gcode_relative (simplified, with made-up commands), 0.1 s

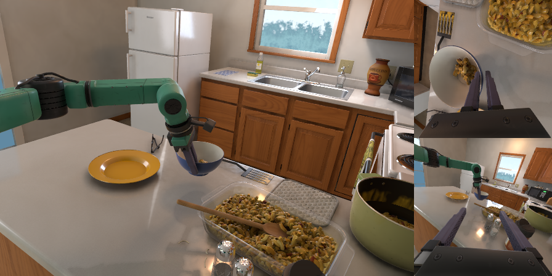R 411 -31 206, 27 96 -7, 96 -26 12, 80. L 529 441 97, 35 17 -92, -37 -88 -30, 11. Camera 364 -259 498, 24 89 -39, 97 -23 8

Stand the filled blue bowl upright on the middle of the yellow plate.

T2 G91 G1 X-5.1 Y2.8 Z0.4 A0.0 B0.1 C1.0 S0.0
